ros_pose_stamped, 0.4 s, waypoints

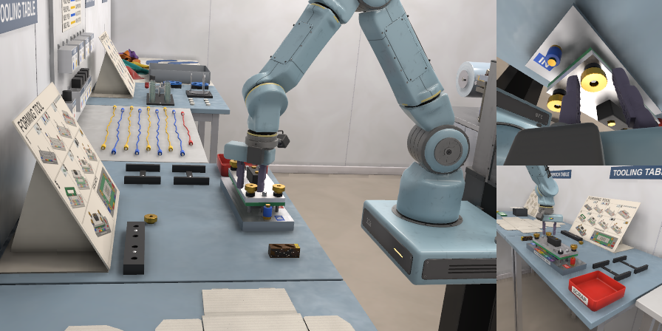R 496 62 88, 0 0 -100, 86 -50 0, 35. Base. Camera 748 1255 480, -18 -94 -27, -98 17 7
pose: {position: {x: 0.4962, y: 0.0617, z: 0.0881}, orientation: {x: 0.867, y: 0.499, z: -0.001, w: 0.001}}
gripper: {position: 0.0354}
base: {forward: 0.0000, left: 0.0000, turn_left: 0.000}

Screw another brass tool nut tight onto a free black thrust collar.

pose: {position: {x: 0.4951, y: 0.0471, z: 0.0885}, orientation: {x: 0.557, y: 0.830, z: 0.003, w: 0.000}}
base: {forward: 0.0000, left: -0.0002, turn_left: 0.000}
